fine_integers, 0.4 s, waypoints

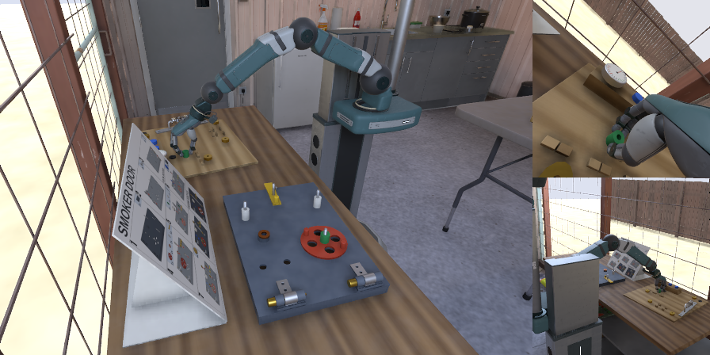R -3 -720 30, 0 0 -100, -11 -99 0, 15, tips 15 30 124, 24 61 125, 6 60 125. Base. Camera 1078 -796 581, -80 29 -53, 33 94 1
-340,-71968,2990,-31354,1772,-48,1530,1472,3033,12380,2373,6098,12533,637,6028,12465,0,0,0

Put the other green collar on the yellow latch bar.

-108,-71946,5783,-31359,1634,-46,53,1571,3835,12180,2294,5640,12367,638,5726,12366,0,0,-5
